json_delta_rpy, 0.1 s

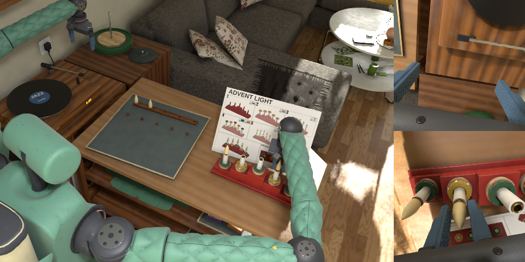R 754 -526 153, 0 0 -100, -16 99 0, 26. L 860 544 291, 0 0 -100, 0 100 0, 110. Camera -398 -708 1361, 66 32 -69, 49 -87 6

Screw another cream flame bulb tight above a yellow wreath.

{"right": {"grip": 0.08}}
